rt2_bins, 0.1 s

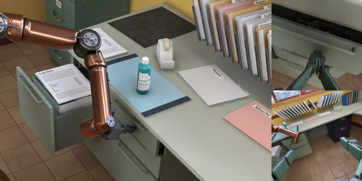R 642 -92 1023, 24 90 -35, 97 -26 1, 138. L 438 693 610, -9 87 -49, 100 9 -2, 0. Camera 1644 -311 1942, -62 52 -58, 60 80 7

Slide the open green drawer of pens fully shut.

0 128 128 128 128 128 128 0 128 134 128 128 128 128 254
